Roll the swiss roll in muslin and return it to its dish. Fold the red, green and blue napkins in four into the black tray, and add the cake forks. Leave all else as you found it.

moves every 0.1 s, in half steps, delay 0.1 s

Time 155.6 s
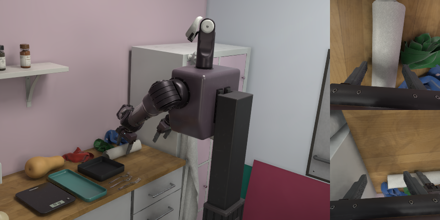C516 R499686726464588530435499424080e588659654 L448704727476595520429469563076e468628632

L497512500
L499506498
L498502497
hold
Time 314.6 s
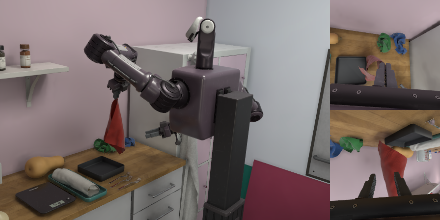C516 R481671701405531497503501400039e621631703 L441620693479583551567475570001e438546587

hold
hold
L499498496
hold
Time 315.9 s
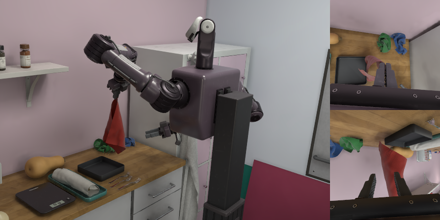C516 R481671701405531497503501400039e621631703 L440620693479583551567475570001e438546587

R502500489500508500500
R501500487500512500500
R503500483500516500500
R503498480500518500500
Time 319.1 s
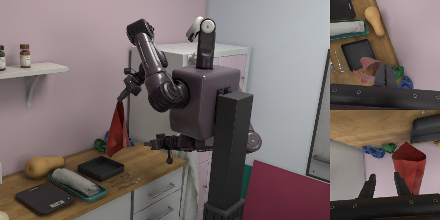C516 R486672677439531573423501436039e602649633 L445622688438578503460464584001e473532622

L507500495506474501500
L507500493506476501500
L505500494506478501500e497518520
L505502494503480500500e488524521
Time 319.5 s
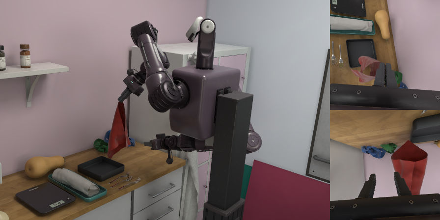C516 R486672677439531573423501436039e602649633 L447623687437578494443460572001e476535628

L504502495503484500500
L503500498503488500500
hold
L502498496
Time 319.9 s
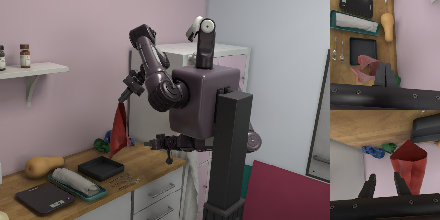C516 R486672677439531573423501436039e602648633 L447623687438578489437459566001e475537630

hold
hold
hold
hold
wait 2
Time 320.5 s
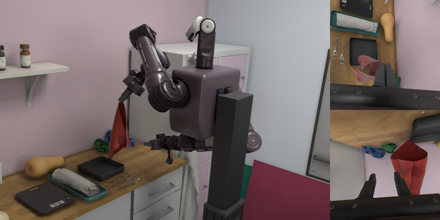C516 R486672677439531573423501436039e602648633 L447623687438578489437459566001e475537630

hold
R498498497
R492500496501500502500
R484502494501498502500
R478502493
R474504491501498502500
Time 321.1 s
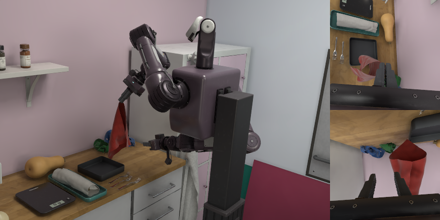C516 R484673676439530573424501436039e600649633 L447623687438578489437459566001e475537630

R470504489
R469504490501498502500e465518510
R466506490503498500500e463524524
R465506492504498502500e459524529
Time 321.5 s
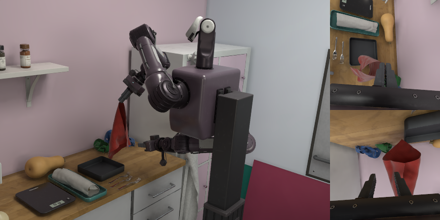C516 R476674674438529572424501435039e592653635 L447623687438578489437459566001e475537630

R465504495e459520529
R468506496501498502500e461518528
R471504496501498502500e465516527
R478504501e471514525
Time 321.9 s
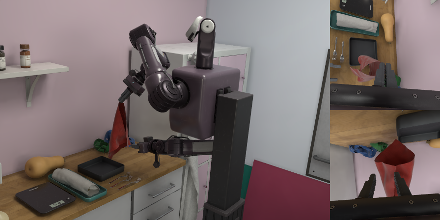C516 R469675674436527572425501434039e585656639 L447623687438578489437459566001e475537630

R482504503501500502500e477510519
R486504505e485506513
R489502508
R491502511
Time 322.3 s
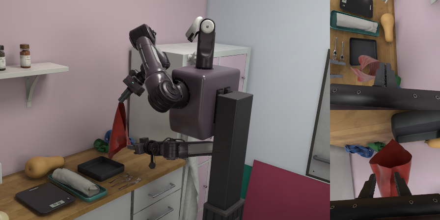C516 R465676674436526572425501434039e580658643 L447623687438578489437459566001e475537630

R491502511501500502500
R491504511
R491504511
R492502510
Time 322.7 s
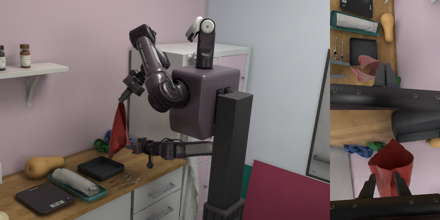C516 R462677677436525572425500434039e578659644 L447623687438578489437459566001e475537630

R493502507
R493502507501498502500e490504514
R495500506e491506519
R498500504e492504513
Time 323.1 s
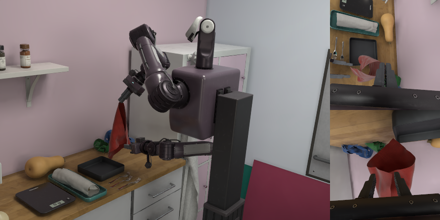C516 R460678680435524572426500433039e576660647 L447623687438578489437459566001e475537630

R500500503
hold
hold
hold
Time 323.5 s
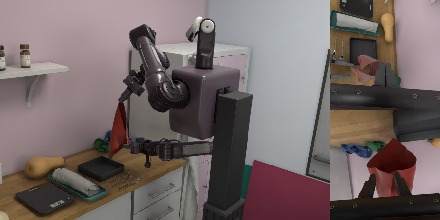C516 R459678681435524572426500433039e576660648 L447623687438578489437459566001e475537630

R500498500
R497498502
R493498505
R495500506
hold
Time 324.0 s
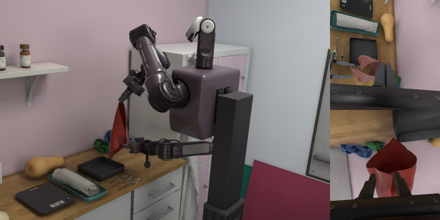C516 R458678681435524572426500433039e575660648 L447623687438578489437459566001e475537630

hold
R502498499500500500493
hold
hold
hold
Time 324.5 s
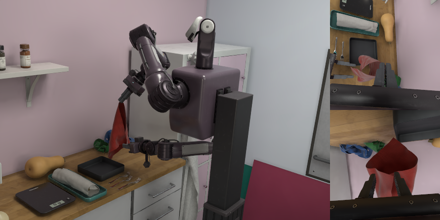C516 R458678682435525572426500433039e575660648 L447623687438578489437459566001e475537630

R502498499500500500494
hold
hold
R502498496500500500493
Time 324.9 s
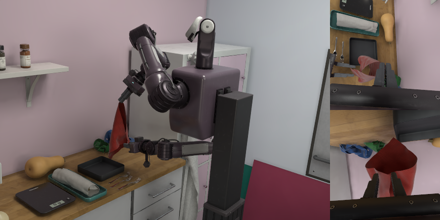C516 R458678682435525572426500433026e575660648 L447623687438578489437459566001e475537630

hold
R502498499
R502500499503500500493
hold
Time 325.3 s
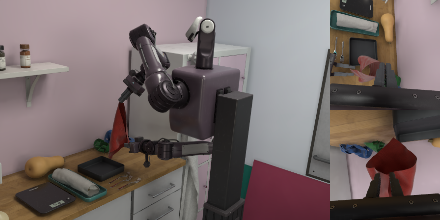C516 R458678682435525572426500433019e575660648 L447623687438578489437459566001e475537630

R502498499500500500500
hold
hold
R502500499500500500496
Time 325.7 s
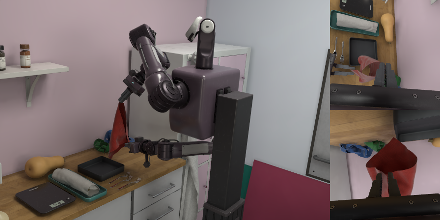C516 R458678682435524572426501433012e575660648 L447623687438578489437459566001e475537630

hold
hold
hold
R500498497
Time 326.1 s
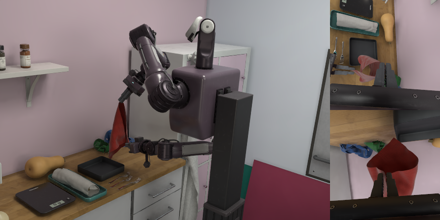C516 R458678682435524572426501433007e575660648 L447623687438578489437459566001e475537630

hold
hold
R502498499
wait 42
R502498499500500500497
hold
hold
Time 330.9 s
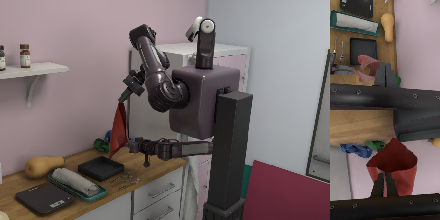C516 R458678682435524572426501433007e575660648 L447623687438578489437459566001e475537630

hold
hold
hold
hold
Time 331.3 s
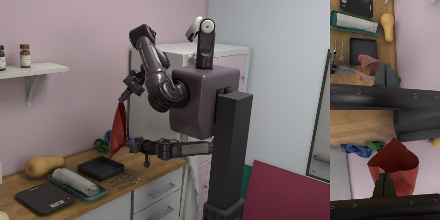C516 R458678682435524572426501433002e575660648 L447623687438578489437459566001e475537630

R502500499500500500497
hold
hold
R500498497500500500504
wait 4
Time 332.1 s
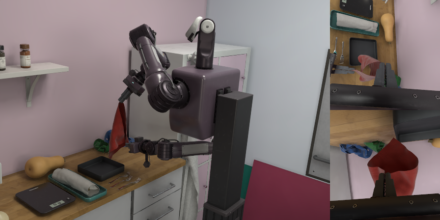C516 R458678682435525572426501433002e575660648 L447623687438578489437459566001e475537630

hold
hold
R504498502
R505496504502500499500 L503500498502500499500
R507494507503496493500 L503500498503500498500
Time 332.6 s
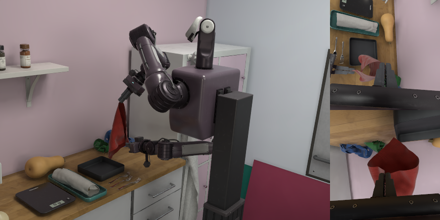C516 R458678682435525572426501433002e575660648 L447623687438578489437459566001e475537630

R508492511503494490500 L503500498503502498500e500492493
R513492518505494489500 L504500499505502497500e500490490
R515490521505494487500 L504500499507502495500
R517488525506492484500 L504502499509502496500
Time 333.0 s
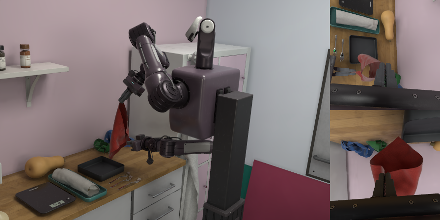C516 R461676686434528570430510430002e579661653 L448624687440580493437458565001e474535627

R517486525505490482500 L504502499509502496500
R520484528506488481500 L506502498508504494500
R522484531508488480500 L506502501508504494500
R521484534508488477500 L504502499510504493500
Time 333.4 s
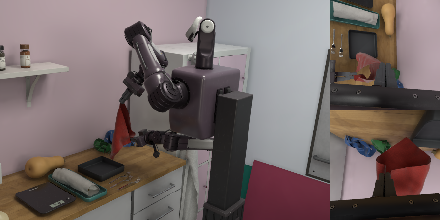C516 R464674692433534566437521425002e582661657 L448624687443582499437457564001e471535624

R521482534508486477500 L504504499510504493500
R521482534508486477500 L504504499511504495500
R523482533507486475500 L506504498513504494500
R523482533509486474500e509498540 L506502498511504492500
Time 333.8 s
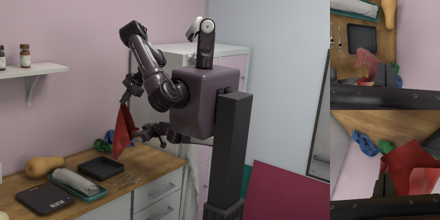C516 R469670701433543561452538421002e588660666 L449626688447585509437454562001e465534619

R523482533509486474500 L506502498511504492500
R523482533507486475500 L504504499510504493500
R522482531507486475500 L504504499511504495500
R521482529508488477500 L506504498511502495500
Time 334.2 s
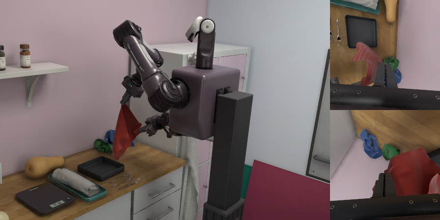C516 R474666709436552556470550419002e589660674 L450627688452586517436452560001e460534614

R521484527508488477500 L506504498511504492500
R519486523508488477500 L506504498510504493500
R515486521507488478500 L503504498508504494500
R515484521505488479500 L503506498509502496500
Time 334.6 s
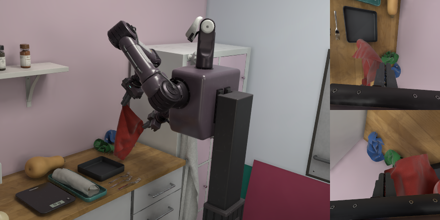C516 R478663714440560554487559420002e587659680 L451628688457587525435451559001e455535609

R514484520508488480500 L504508499511502495500
R514486517508488480500e474486560 L504510499510504493500
R512484514507486478500e467470596 L503512498510504493500
R510482515508486477500e469436644 L503514498511504495500
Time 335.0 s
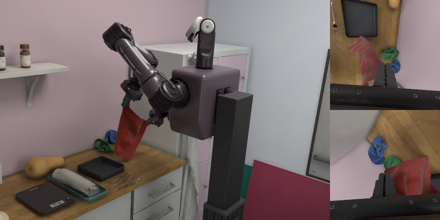C516 R481660718444565551502563423002e584657688 L451630689461587532435450557001e452537606

R514486520507488475500e483418639 L504514499511504495500
R519486523507488475500e498432592 L504516499510504493500
R519482516507486475500e507462544 L505518497510504493500
R516480513507486475500e508480519 L505520494513504494500
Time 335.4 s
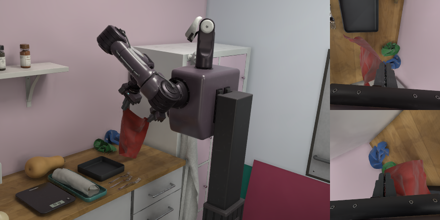C516 R484658723452572550522566428002e581642715 L452634689466586539434449555001e447539602

R515480514509486474500e505492507 L505520494513504494500
R512482514509486474500e499496506 L505520497511504492500
R512482514508486477500e494494509 L503522498510504493500e482518485
R513484515507486478500e491490509 L502522499511504495500e484516487
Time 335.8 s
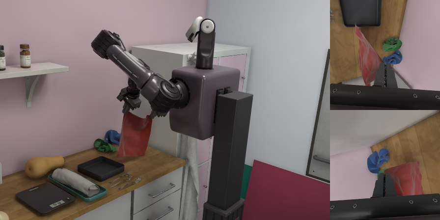C516 R487654727461577550542564435002e583638719 L453639689472583548433448552001e443543598

R513484515507488478500e491490509 L503520498511504495500
R511486512508488480500e491492509 L505518497508504494500
R511486509506488481500 L505516497508502494500
R511486509506490484500 L502514496508502494500
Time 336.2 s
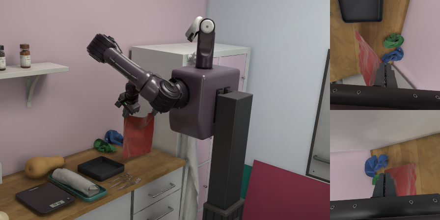C516 R489651731469580551558559444002e582635722 L453643689477581554432447551001e439547595

R509488509504492485500 L502514496508502497500
R507490507505494487500 L503512498506502498500
R506492505505494489500 L503510498505502497500
R505494504503496493500 L503506498503502498500
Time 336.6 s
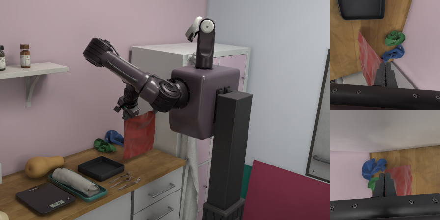C516 R491648733475581552568553450002e581633724 L454647689481578559431446549001e436552592

R503494500502498496500 L500504497
L500502497502500499500
hold
hold
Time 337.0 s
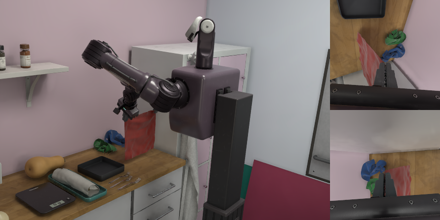C516 R491648734476581553570552451002e581633724 L454647689481578560431446548001e435552591

hold
hold
hold
hold
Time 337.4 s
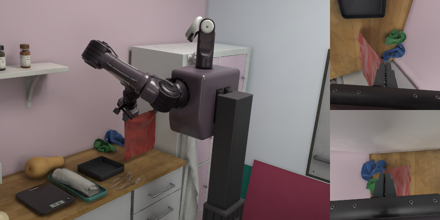C516 R491648734476581553570553451002e581633724 L454647689482578560431446549001e435553591

hold
hold
hold
hold
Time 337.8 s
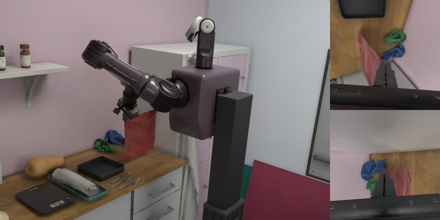C516 R491648734476581553569553451002e581633724 L454647689482578560431446549001e435552591

hold
R502498499500498500500e500518486
Re503536469
R502500496e503544459
Re501544456
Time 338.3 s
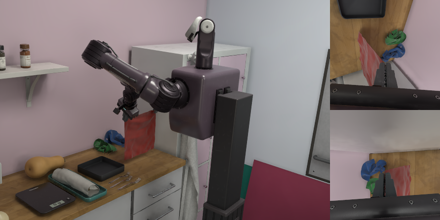C516 R491648734476582553570552451002e582639719 L454647689482578560431446549001e435553591

Re499542454
Re496540452
Re491536452
Re488534452
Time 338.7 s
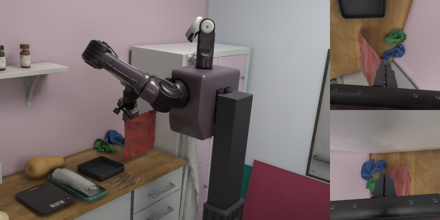C516 R491648734476582553570552451002e582645711 L454647689482578560431446549001e435553591

Re486532452
Re480530451
Re476528451
Re472524453
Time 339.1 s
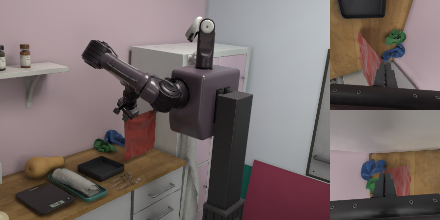C516 R491648734476581553570552451002e580653700 L454647689482578560431446549001e435553591

Re469520453
Re465518454
Re462516456
Re469508470
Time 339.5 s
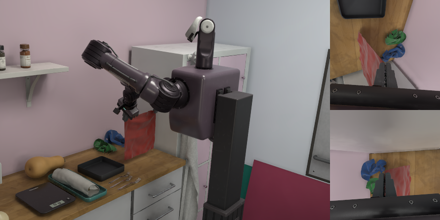C516 R491648734475581553570553451002e575658689 L454648689482578560431446549001e435553591

hold
hold
hold
hold
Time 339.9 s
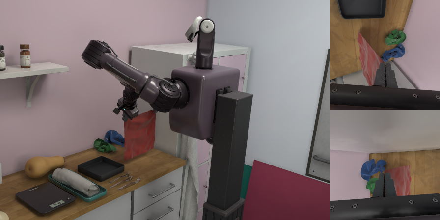C516 R491648734476581553570553451002e571659685 L454647689482578560431446549001e435552591

hold
R502502496497500500500 L502500496
R503504493494500502500 L503502493
R502506489492498503500 L505504489499500498500
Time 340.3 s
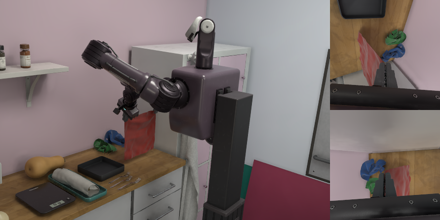C516 R491648734476582551570552451002e571659685 L454648688481578560431446549001e435553591

R502508486492496506500 L505506487
R504510485489496508500 L505510487496500498500
R504512485487496506500 L505512487
R502512489489498505500 L503510490499500498500
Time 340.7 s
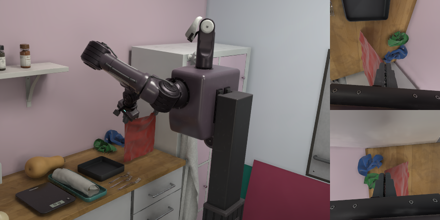C516 R492650731470585544569551448002e570661677 L454650686483579558430448550001e435553591

R501512492490498507500 L503510493e490516492
R498514497492496506500 L499512498e488526496
R496514501493498505500 L497512502e487528499
R492514506493498505500 L490512507e492518503
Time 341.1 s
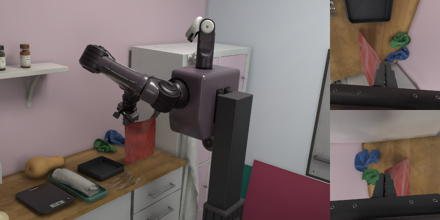C516 R491654730466586537568550446002e567661668 L454653685483580558430449550001e433557590

R490514510493498505500 L487514509
R486516515495496506500 L488514514
R484518516492494506500 L487516516
R483520517492494506500 L485518518
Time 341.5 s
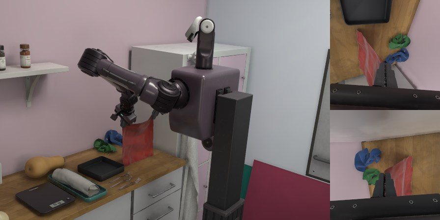C516 R488657732464586536566551445002e567661668 L451656687483580558430449550001e432560591

R482524520491494504500 L484520519e492526506
R479524522489492505500 L481522521e488538504
R476526524 L479524522
R474526526487492506500 L477524523
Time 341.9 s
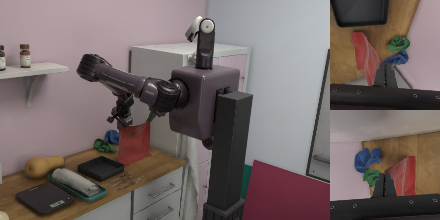C516 R483663736464586536566551445002e566661672 L445662692483580558430449550001e430567593

R475526527 L478524525
R476526529 L481524525
R475524527 L483522524
R478522525 L482522520
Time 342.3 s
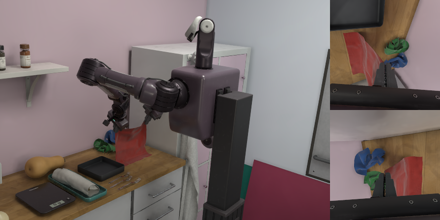C516 R477669740464586536565551444002e566660677 L440667697483580558430449550001e429571597

R478522525 L481522518
R477524526489490508500 L481522521
R479526529 L480524524500500500500e496536505
R479526529 L483526524
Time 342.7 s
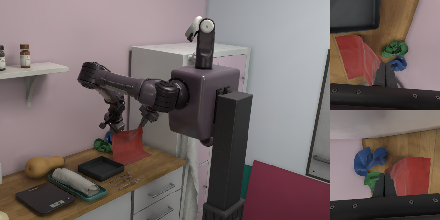C516 R473673744463586535565551444002e564660679 L436672700483580558430449550001e429574599

R481526528 L482524523
R478522525 L485520520
R475524517 L484520516
R471532508 L491518519
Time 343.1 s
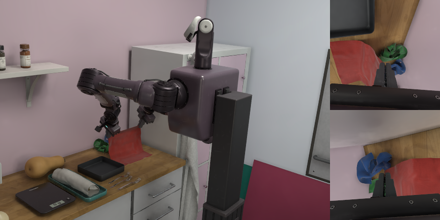C516 R470677749467586540559552438002e564658686 L430677703484579559430449550001e429580601

R471524508 L492516520
R479522505 L495510513
R508504501498498497500 L510496503 B500500500
hold
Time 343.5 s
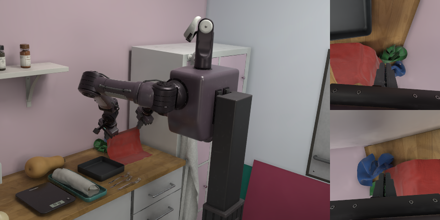C516 R469679752470585542559552438002e564657689 L429680705484579559430449550001e430583604

hold
hold
hold
R502496499495496506500
